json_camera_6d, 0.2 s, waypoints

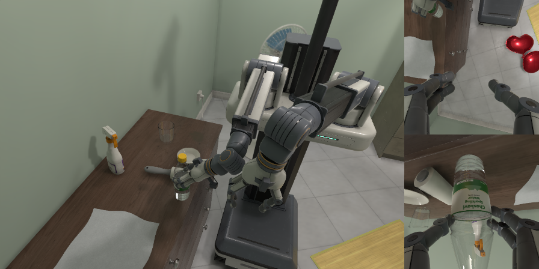R -77 154 959, -70 28 66, -46 53 -71, 54, tips 0 -36 145, 12 36 146, -12 33 146. L 116 171 632, -18 75 64, 96 26 -4, 56, tips 0 37 145, 12 -36 146, -12 -36 146. Camera 832, 5 -79 -62
{"right": {"position": [-0.077, 0.154, 0.959], "rotation": [0.550, 0.800, 0.240, -0.461, 0.531, -0.711], "gripper": 0.054, "thumb": [0.000, -0.036, 0.145], "index": [0.012, 0.036, 0.146], "middle": [-0.012, 0.033, 0.146]}, "left": {"position": [0.116, 0.171, 0.632], "rotation": [0.201, -0.612, 0.765, 0.964, 0.264, -0.043], "gripper": 0.056, "thumb": [0.000, 0.037, 0.145], "index": [0.012, -0.036, 0.146], "middle": [-0.012, -0.036, 0.146]}}

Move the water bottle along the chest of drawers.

{"right": {"position": [-0.077, 0.154, 0.959], "rotation": [0.535, 0.806, 0.253, -0.461, 0.530, -0.712], "gripper": 0.057, "thumb": [0.000, -0.038, 0.145], "index": [0.012, 0.039, 0.146], "middle": [-0.012, 0.035, 0.146]}, "left": {"position": [0.091, 0.155, 0.653], "rotation": [0.356, -0.568, 0.742, 0.922, 0.345, -0.178], "gripper": 0.056, "thumb": [0.000, 0.037, 0.145], "index": [0.012, -0.036, 0.146], "middle": [-0.012, -0.036, 0.146]}}
